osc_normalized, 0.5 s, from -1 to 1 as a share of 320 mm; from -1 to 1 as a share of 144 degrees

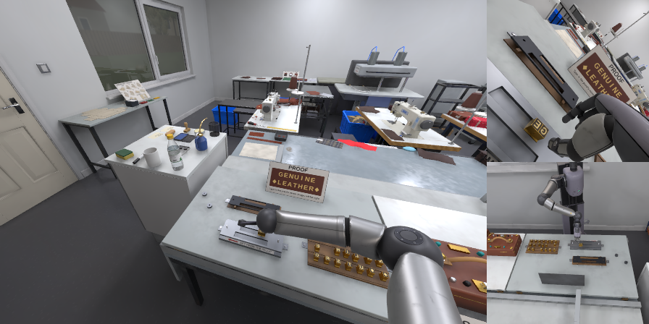R 555 -94 75, 3 -1 -100, 95 -32 3, 17, tips 13 19 105, 13 60 106, 6 37 56, -9 34 50. Base. Camera 140 0 670, 82 0 -57, 0 -100 0

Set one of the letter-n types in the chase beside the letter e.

[-0.116, -0.418, 0.008, 0.000, 0.005, 0.004, 0.52, 0.000, 0.000, 0.000, 0.000, 0.000, 0.000, -0.003, -0.001, 0.011, 0.000, -0.003, 0.008, 0.000, 0.000, 0.000]
